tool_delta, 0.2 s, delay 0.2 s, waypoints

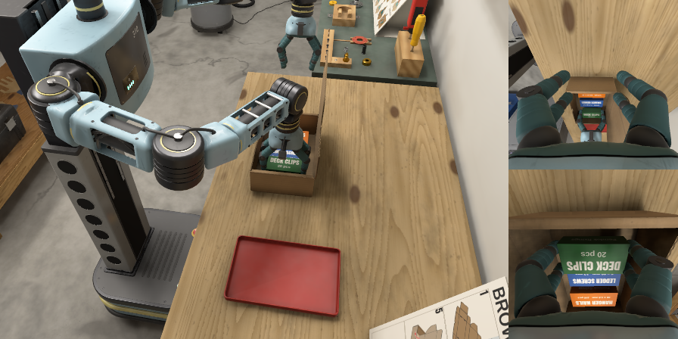R 64 773 742, 0 100 0, -99 0 16, 84, tips 19 -50 131, 19 51 131, -19 50 131, -19 -50 131. L 115 655 1038, -4 98 -21, 99 0 -15, 63, tips 19 40 131, 19 -40 131, -19 -40 131, -19 40 131. Base. Camera 1675, -1 73 69, 100 2 0

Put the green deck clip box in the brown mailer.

R500500526500500500488t500499500i500501500m500501500r500499500 L500500500500501499501t500500500i500500500m500500500r500500500 B500500500
